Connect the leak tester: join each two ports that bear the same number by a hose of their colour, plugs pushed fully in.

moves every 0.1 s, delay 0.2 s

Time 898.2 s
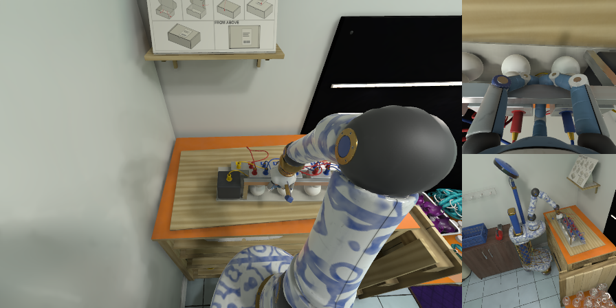C545 R546654361498597524411487543000t500495634i507503633m496506636e544534290 E497546

R508488507
R508488507
R508488507
R508488507
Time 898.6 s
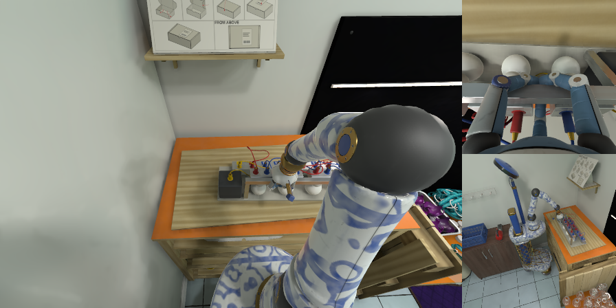C545 R547654362498597523411488543000t500495634i507503633m496506636e544535290 E497546

R508487506
R508487506501497499500
Rt500511491i486492488m515488483
R506488505
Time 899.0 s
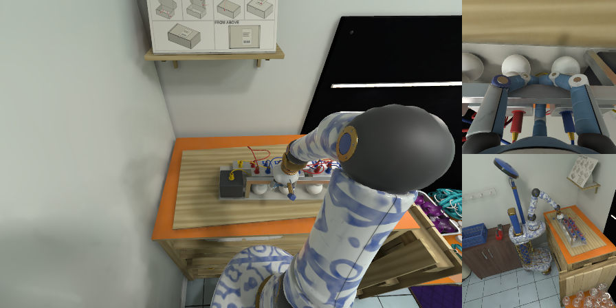C545 R548654362498597523410488542000t500495634i507503633m496506636e545535291 E497546

hold
hold
hold
R504490505
R503493504i485492487
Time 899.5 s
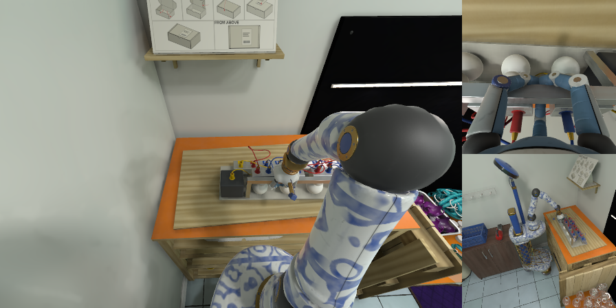C545 R548654363497597523410488542000t500495634i507503633m495506636e545535291 E497546

R502495504t500512490m516487482
R501497503i484492486
R500499503t500513489i483491485m518486480
R499501502t500515487i481490482m520485477
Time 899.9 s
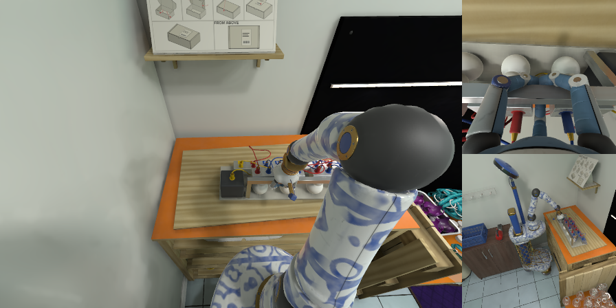C545 R548655363498597524410488542000t500495633i507503633m495506636e545535292 E497546

R498503501t500517485i479489479m522485474
R498504500i478488478m522484474
R499503499t500511489i484491484m516488481
Rt500504496i492496494m506493492
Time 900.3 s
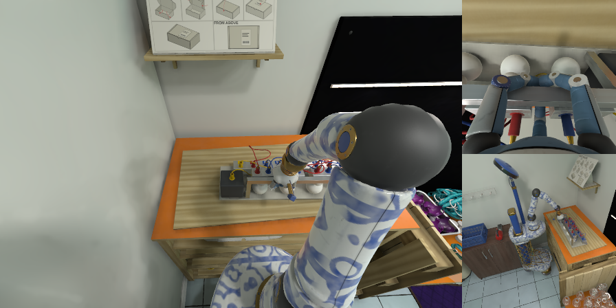C545 R547656363498597524410488541000t500496633i507503633m496505634e545535293 E497546

R500500498t500493500i503503500m494501498
Rt500497501i500501501m497499499
R500499498t500493500i505504501m494502499
Rt500497500i502502500m497501500
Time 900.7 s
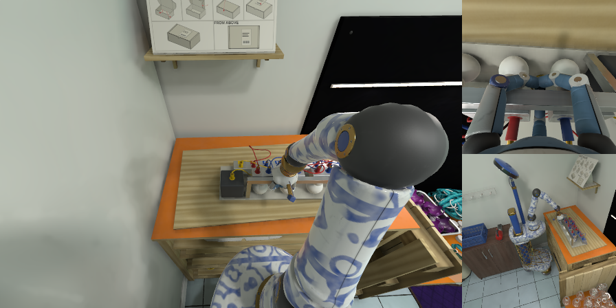C545 R547657362498597524409488541001t500492632i508504632m493505633e545535292 E497546

Rt500493500i506504500m493504500
Rt500489500i510506500m490506500
Rt500485500i514508500m486508500
Rt500486500i513507500m487507500
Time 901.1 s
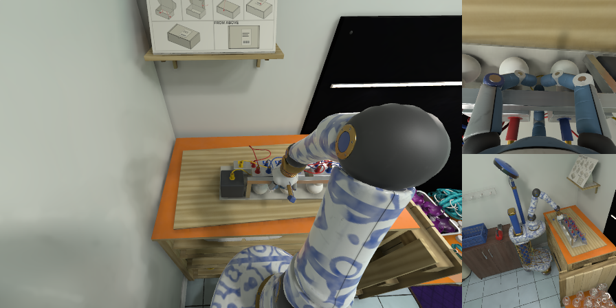C545 R547656362498597524409488541013t500485633i512507633m488507633e545535292 E497546

Rt500492500
Rm496502500
hold
hold
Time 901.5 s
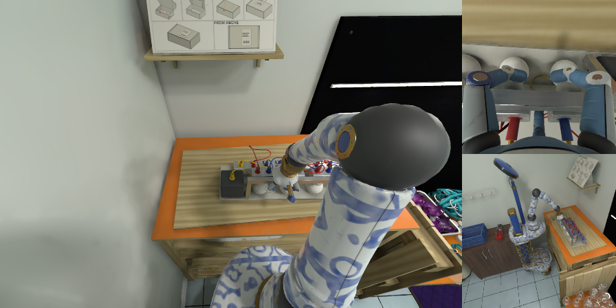C545 R547656362498597524409488541044t500470633i526515633m474515633e545535292 E497546

hold
R500499499
R499496499
R499494499
R499494499
R500494500500500499500
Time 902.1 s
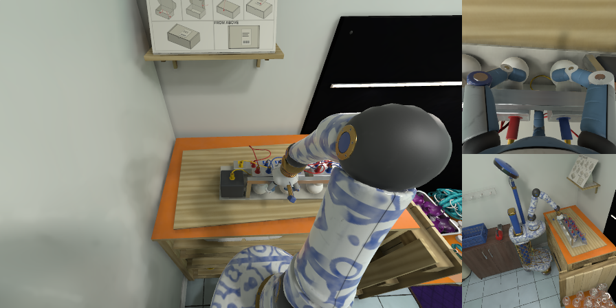C545 R547655362498597524409488541046t500469633i527515633m473515633e544535291 E497546

R500494500
R500494500
R500494500
R500494500
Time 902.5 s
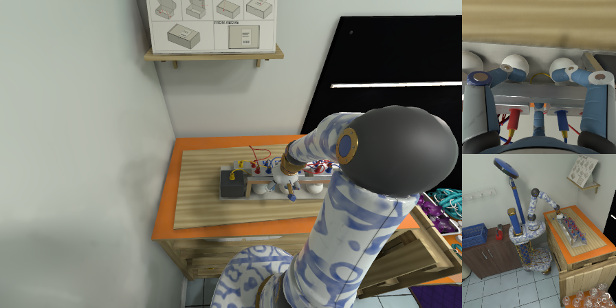C545 R547653361499597524409489541046t500469633i527515633m473515633e543534289 E497546

R500494500
R500494500
R500494500
R500494500
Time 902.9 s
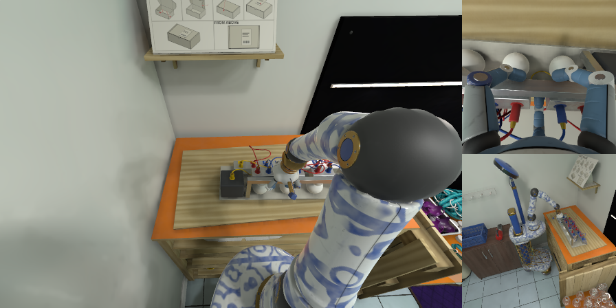C545 R547650361499597524409489541046t500469633i527515633m473515633e543534287 E497546

R500494500
R500494500
R500495500
R500495500
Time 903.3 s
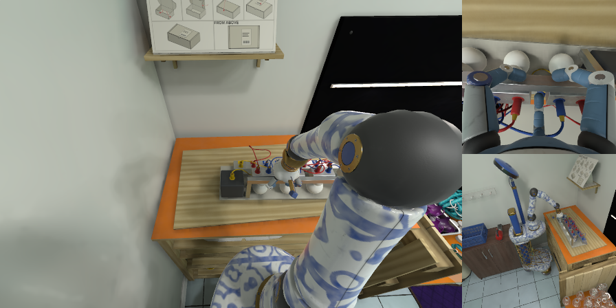C545 R547648361499597524409489541046t500469633i527515633m473515633e542533285 E497546

R500494500
R500494500
R500494500
R500494500
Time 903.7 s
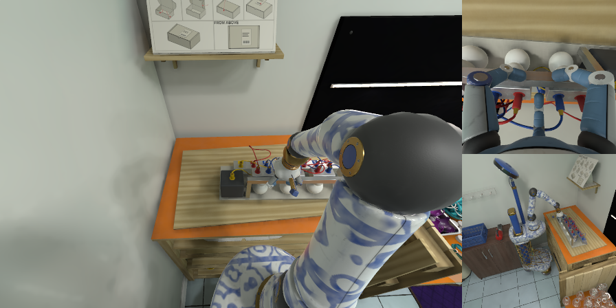C545 R547646361499597524409489541046t500469633i527515633m473515633e541533284 E497546

R500496500
R500498500
hold
hold
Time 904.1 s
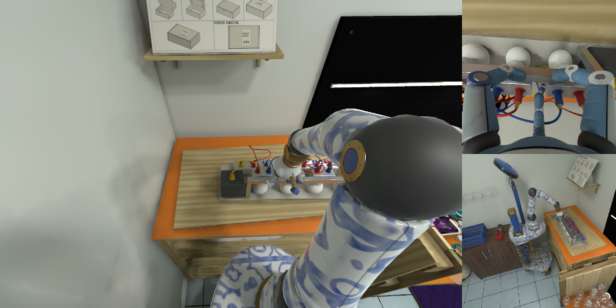C545 R547644361499597524409489541046t500469633i527515633m473515633e541532282 E497546

R500498497
R501497492
R501494485
R501491479500501500500
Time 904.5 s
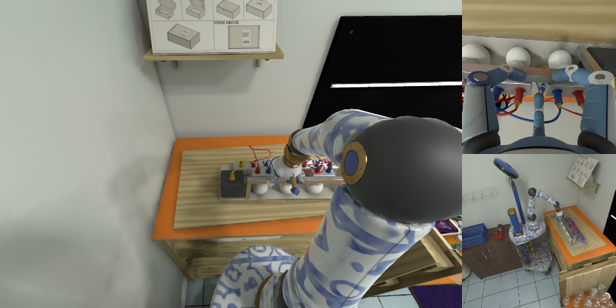C545 R547643360499597524409489541046t500469633i527515633m473515633e540532281 E497546

R503486475499502501500
R507482472498503501500
R511476471498505501500
R514471471497507501500
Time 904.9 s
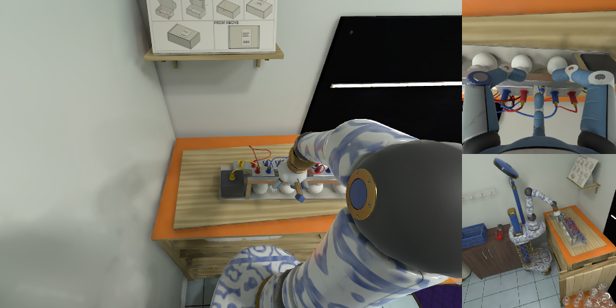C545 R549637349499597524411488543046t500469633i527515633m473515633e536531268 E497546

R520470471496510502500
R527472473495512503500
R533475474495515503500
R538477475495517502500
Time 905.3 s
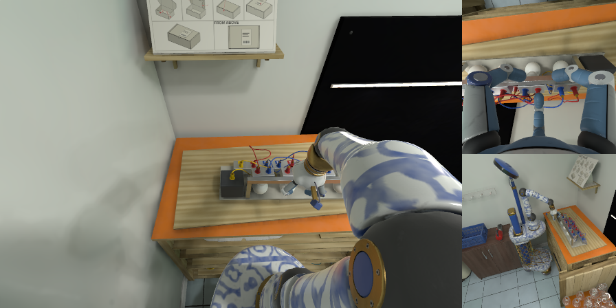C545 R557625337499598520418488556046t500469633i527515633m473515633e531532255 E497546

R541480476494518502500
R543481477494518502500
R543482478494519502500
R540483479495518501500
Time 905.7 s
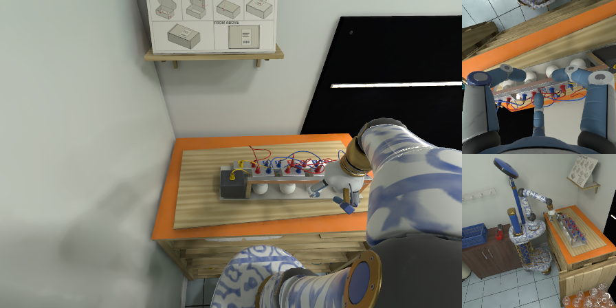C545 R574615326499599513436489576046t500469633i527515633m473515633e530532254 E497546

R530487484496513501500
R520492489497509500500
R510496495
hold
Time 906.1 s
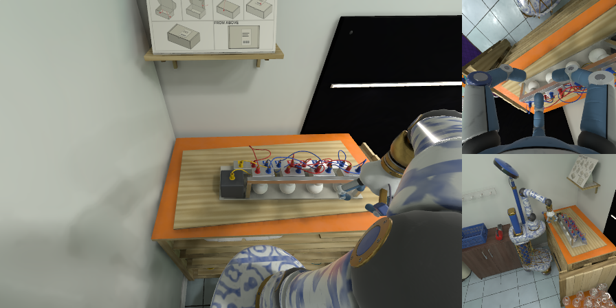C545 R588610319499600508453493588046t500469633i527515633m473515633e532531258 E497546

hold
R500500500
hold
hold
